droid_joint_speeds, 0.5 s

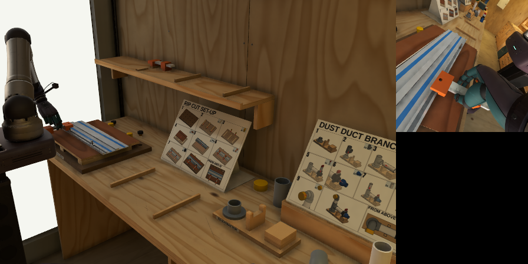R joints -65 51 1 85 -23 77 172, 326 354 107, 19 -1 -98, -2 -100 1, 21, tips 16 27 124, 24 63 126, 7 63 126, -10 43 55, -22 42 51. Torso joints 726. Base. Camera -380 -1495 811, 62 69 -37, 74 -67 -1

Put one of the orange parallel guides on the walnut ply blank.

[-0.07, 0.05, -0.10, -0.03, 0.06, -0.03, -0.08, 0.94, -0.003, 0.000, -0.002, 0.000, 0.000, 0.000, 0.000, 0.000, 0.000, 0.000, 0.000, 0.000, 0.000, 0.000, 0.000, 0.000, 0.000, 0.000, 0.000]
